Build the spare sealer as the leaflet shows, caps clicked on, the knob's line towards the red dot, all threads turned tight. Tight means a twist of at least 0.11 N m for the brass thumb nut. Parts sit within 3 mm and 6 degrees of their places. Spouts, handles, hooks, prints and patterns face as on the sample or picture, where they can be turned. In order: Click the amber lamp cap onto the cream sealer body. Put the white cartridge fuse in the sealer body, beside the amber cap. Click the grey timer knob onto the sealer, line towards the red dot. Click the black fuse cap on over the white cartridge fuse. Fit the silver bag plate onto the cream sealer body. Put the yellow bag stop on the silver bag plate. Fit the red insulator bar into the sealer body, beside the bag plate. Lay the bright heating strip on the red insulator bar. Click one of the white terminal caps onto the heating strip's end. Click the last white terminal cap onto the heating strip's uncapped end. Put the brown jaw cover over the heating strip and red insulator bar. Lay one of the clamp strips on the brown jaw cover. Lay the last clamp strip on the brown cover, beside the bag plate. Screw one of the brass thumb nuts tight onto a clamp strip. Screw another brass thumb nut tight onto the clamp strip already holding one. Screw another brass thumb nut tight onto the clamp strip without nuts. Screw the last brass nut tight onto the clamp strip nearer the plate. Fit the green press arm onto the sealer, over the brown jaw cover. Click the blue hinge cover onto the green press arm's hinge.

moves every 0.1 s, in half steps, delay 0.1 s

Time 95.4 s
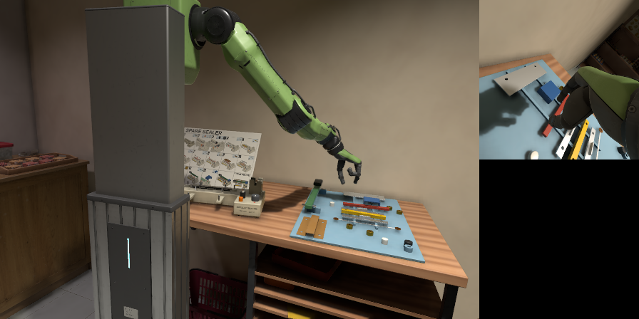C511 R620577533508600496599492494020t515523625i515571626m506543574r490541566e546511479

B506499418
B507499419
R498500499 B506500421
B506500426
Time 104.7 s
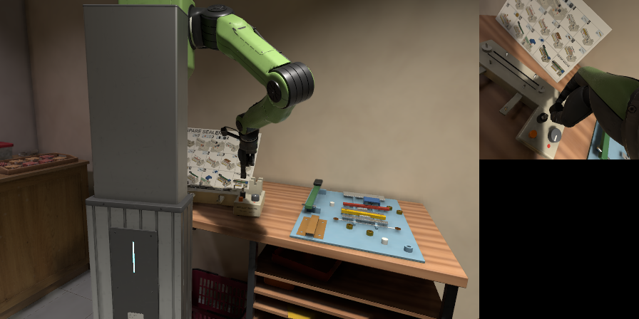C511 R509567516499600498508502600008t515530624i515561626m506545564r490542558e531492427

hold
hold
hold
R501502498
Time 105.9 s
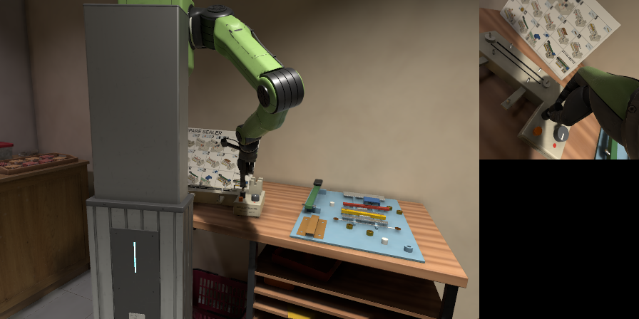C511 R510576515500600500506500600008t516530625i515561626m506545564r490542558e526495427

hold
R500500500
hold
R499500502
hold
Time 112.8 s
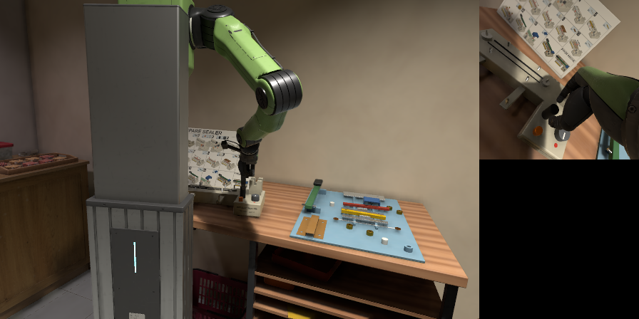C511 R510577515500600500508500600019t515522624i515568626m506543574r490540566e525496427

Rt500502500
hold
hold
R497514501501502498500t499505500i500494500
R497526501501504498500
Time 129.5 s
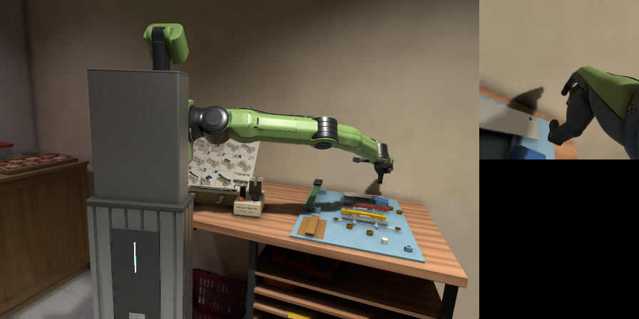C511 R657575551531590531548457577036t515512612i515582613m506544574r490540566e570524484

R433484507475454520500
R428484503472456520500
R425484501471458522500
R426484499471462522500
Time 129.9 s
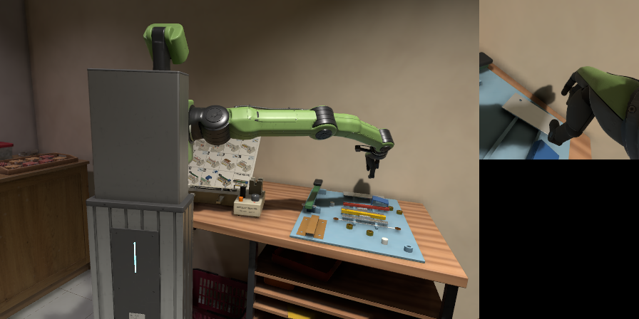C511 R642572552509598520524478595036t515512612i515582613m506544574r490540566e570517491

R431486500472466520500
R441488499475472517500
R455490499481478514500
R474494500490488508500
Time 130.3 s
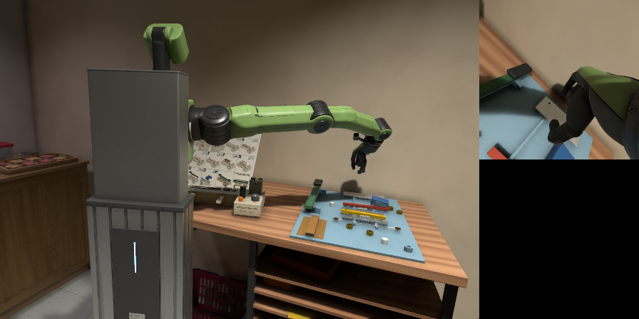C511 R629570551493600502503498600036t515512612i515582613m506544574r490540566e569513499

hold
R498500499
hold
hold
R500510500e500510500
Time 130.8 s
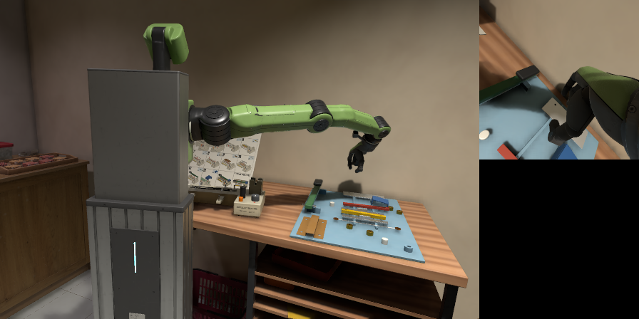C511 R627570551491600499500501600036t515512612i515582613m506544574r490540566e568512501

R500526500e500528500
R500542500e500542500
R500544500e500546500
R500536500e500538500
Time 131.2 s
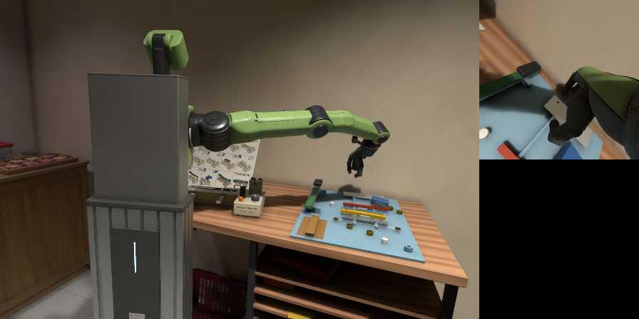C511 R627576551491600499500501600036t515512612i515582613m506544574r490540566e568517501

R500518500e500522500
hold
hold
hold
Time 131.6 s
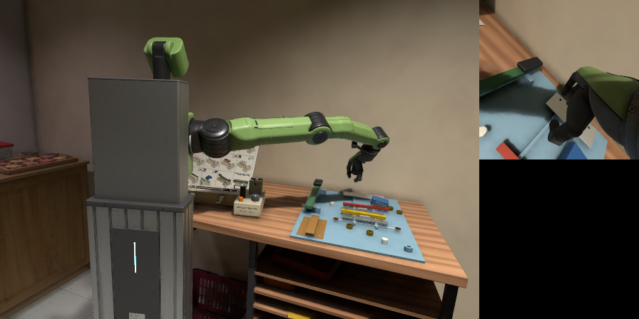C511 R627579551491600499500501600036t515512612i515582613m506544574r490540566e568522501

hold
B499500498
B496500488
R498500499 B492500471
R501500496 B487501453
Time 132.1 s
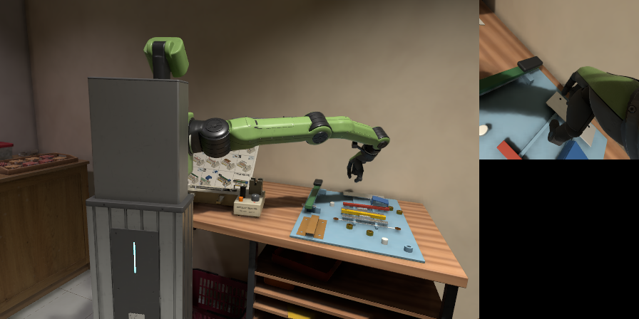C511 R627580549491600499501501600036t515512612i515582613m506544574r490540566e569522499

R501500491 B483501439
B480501432
R501498496 B480501431
B481501435
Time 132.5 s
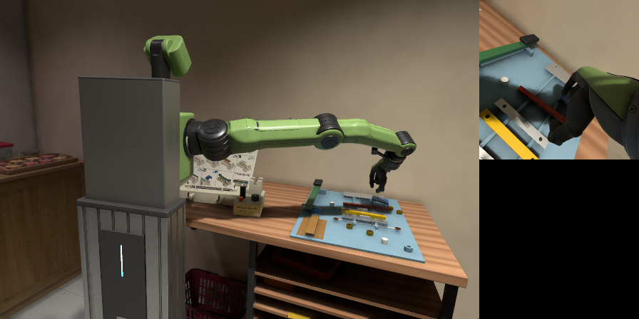C511 R636580511491600501517501599036t515512612i515582613m506544574r490540566e570522472

R499498502 B484501444
B488501458
R498500506 B493500476
B501500492
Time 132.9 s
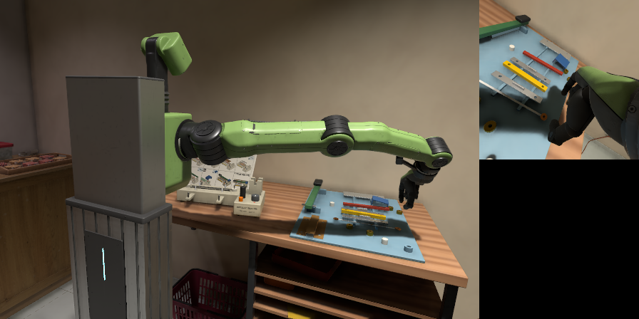C511 R638579471491600502533501594036t515512612i515582613m506544574r490540566e567522444

R501500510 B514500500
B531500499
B545500497
B554500496
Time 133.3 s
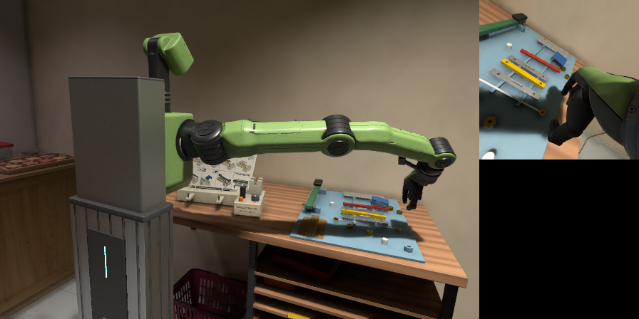C511 R640579473491600503534500594036t515512612i515582613m506544574r490540566e569522447

B555500496
B550500496
B539500496
B524500497
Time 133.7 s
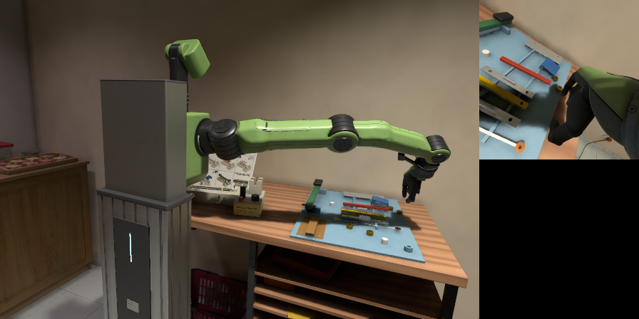C511 R651580492491600502535501594036t515512612i515582613m506544574r490540566e578522465

B509500503
B501500517
B500500536
R498500506 B503500554
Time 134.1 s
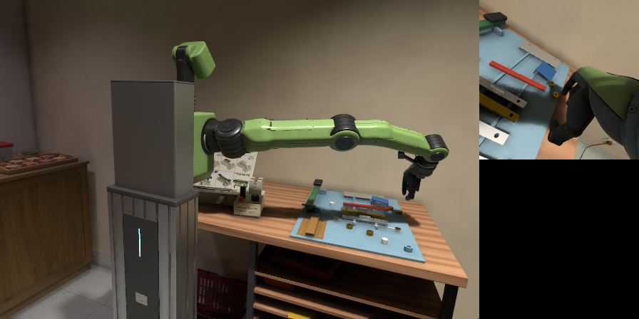C511 R653580499491600502535501594036t515512612i515582613m506544574r490540566e581522472

B504500563
R500500507 B505500563
B504500554
B503500539
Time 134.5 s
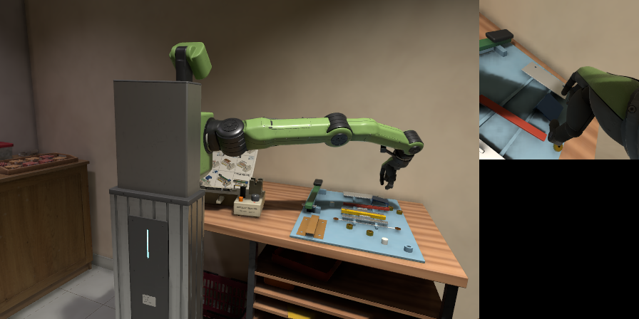C511 R650580534491600501518501598036t515512612i515582613m506544574r490540566e583522495

R499500497 B501500520
R501500496
R501500491
R501498496
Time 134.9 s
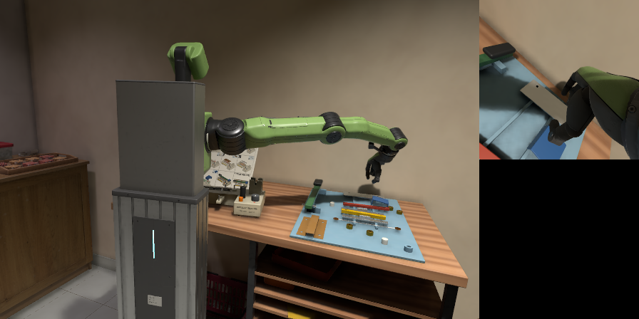C511 R646580549491600500511501599036t515512612i515582613m506544574r490540566e583522505

hold
hold
hold
hold
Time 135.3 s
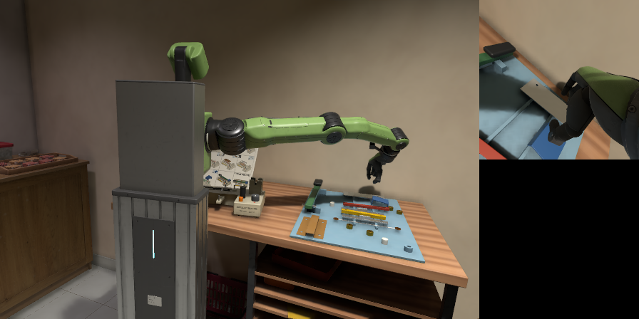C511 R646579548491600500511501599036t515512612i515582613m506544574r490540566e583522505

R498514513500504500500
R497530527498510499500
R497542537499514497500
R496548538499514497500
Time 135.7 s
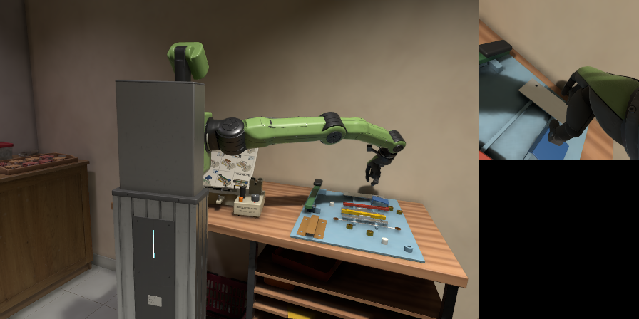C511 R646583551491600500516502599036t515512612i515582613m506544574r490540566e583522505

R495550540501516496500
R494550539499516494500
R494548532500514493500
R494546524500512493500
